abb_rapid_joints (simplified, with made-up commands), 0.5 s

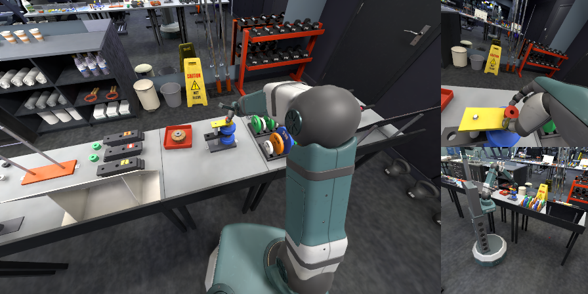R joints -23 26 104 8 33, 620 267 981, 2 37 -93, 100 -6 0, 14, tips 15 27 124, 20 68 126, 6 45 63. Torso joints 599. Base. Head 11 53. Camera 13 189 1543, 60 12 -79, 19 -98 0
MoveAbsJ [-22.6,26.1,104.2,7.6,33.4], v10, fine, tool0;
g_MoveTo 14.3;
Set_thumb [14.9,26.9,123.8];
Set_index [19.8,67.7,126.0];
Set_middle [6.5,44.7,63.0];
Set_torso [599.3];
Set_base [0.0,0.0,0.0];
Set_head [11.1,52.6];

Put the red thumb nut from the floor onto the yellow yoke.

MoveAbsJ [-22.5,26.1,103.3,9.4,31.3], v20, fine, tool0;
g_MoveTo 28.0;
Set_thumb [15.2,17.3,124.7];
Set_index [15.4,76.4,125.5];
Set_middle [6.5,43.3,73.4];
